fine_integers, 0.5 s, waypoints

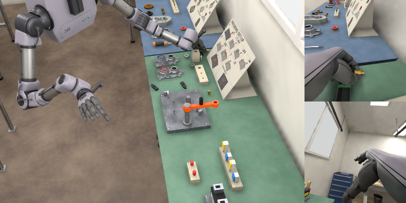R 569 -330 384, 88 -15 -44, 32 -50 80, 96, tips 15 -12 123, 26 105 124, 5 106 125, -16 106 122, -40 102 103. L 356 755 13, 49 33 -81, 77 -60 22, 1, tips 14 -35 124, 21 -58 125, 5 -44 69, -11 -40 61, -27 -38 55. Base. Camera 1398 -953 1333, -50 56 -66, 78 62 -7
56921,-33020,38422,19925,10148,11151,9600,1501,-1205,12306,2592,10544,12443,500,10634,12532,-1610,10620,12174,-3972,10203,10318,35573,75507,1326,-25852,-13741,-9553,129,1396,-3463,12408,2143,-5821,12516,500,-4363,6861,-1145,-4046,6089,-2713,-3766,5531,0,0,0

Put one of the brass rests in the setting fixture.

56904,-33059,38424,19928,10169,11166,9600,1499,-1201,12307,2591,10539,12445,500,10631,12533,-1610,10615,12175,-3972,10200,10320,35512,75401,5189,-25866,-13766,-9520,0,1759,-4874,12004,2042,-4612,12014,500,-4366,6465,-1148,-4149,5674,-2722,-3890,5174,-1,-5,0
